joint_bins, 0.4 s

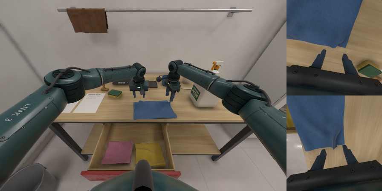R joints 83 20 -80 53 80 -92 -71, 611 -174 817, 0 0 -100, 97 23 0, 50. L joints 93 3 -104 52 90 -72 51, 626 27 816, 23 1 -97, -2 100 1, 50. Torso joints 276. Base. Head 0 38. Camera 116 0 1216, 79 0 -62, 0 -100 0

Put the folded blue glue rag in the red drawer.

131 127 129 129 128 126 77 117 133 134 130 148 127 123 141 116 128 128 128 128 128 128
